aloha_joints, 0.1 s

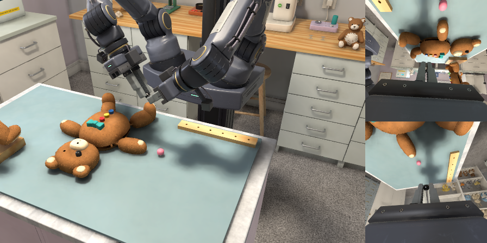R joints -9 43 23 80 -1 52 116, 510 79 193, -1 58 -81, -100 0 1, 14. L joints -2 33 -10 88 38 68 66, 510 110 181, 0 -77 -64, 100 0 0, 4. Torso joints 522. Base. Camera 1127 583 625, -71 -43 -56, -52 85 0
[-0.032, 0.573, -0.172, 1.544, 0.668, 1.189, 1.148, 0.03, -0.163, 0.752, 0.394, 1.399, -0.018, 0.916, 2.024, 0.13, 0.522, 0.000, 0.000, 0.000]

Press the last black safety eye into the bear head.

[-0.032, 0.570, -0.173, 1.549, 0.671, 1.183, 1.151, 0.16, -0.162, 0.752, 0.394, 1.399, -0.019, 0.916, 2.023, 0.00, 0.522, 0.000, 0.000, 0.000]
